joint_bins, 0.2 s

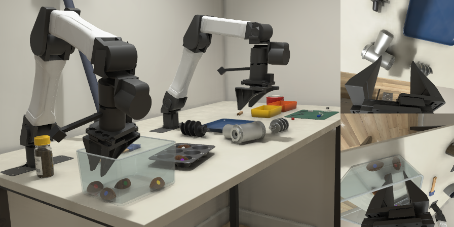R joints -6 28 85 83 83 -98, 387 -356 56, -26 15 -95, -97 -4 26, 30. L joints 1 28 73 82 89 2, 398 292 109, -6 -1 -100, -1 100 -1, 75. Camera 1039 -888 301, -63 76 -16, 77 63 -5

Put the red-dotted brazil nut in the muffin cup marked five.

128 128 128 128 129 128 101 128 128 128 128 128 128 255
